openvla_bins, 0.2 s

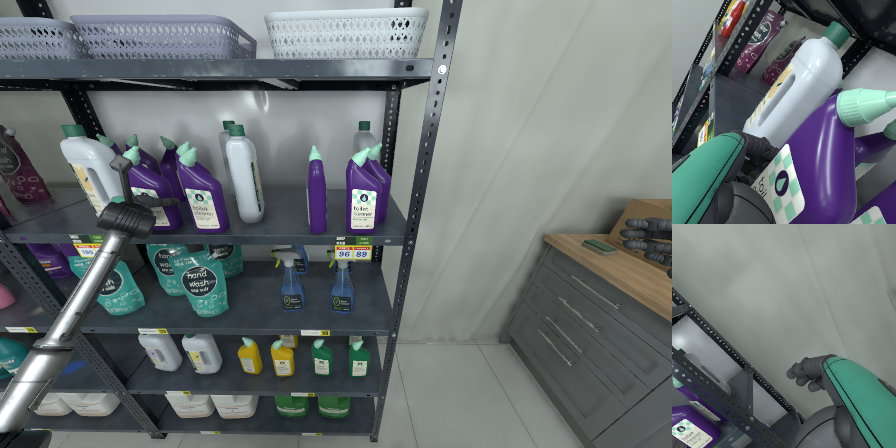R 393 28 276, -79 -4 62, 58 -38 72, 96, tips 15 -17 120, 21 111 122, 4 112 123, -13 112 119, -28 109 99. L -472 -60 589, 1 -20 98, 100 1 -1, 78, tips 15 1 124, 20 -91 125, 4 -93 125, -13 -93 121, -27 -89 109. Base. Camera 299, 0 -89 -46

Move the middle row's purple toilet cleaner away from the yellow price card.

128 128 128 128 128 128 255 128 128 128 128 128 128 128 128 128 128 128 128 128 128 128 128 131 130 128 128 128 167 128 128 128 128 128 128 128 128 128 128 128 128 128 128 128 128 128 128
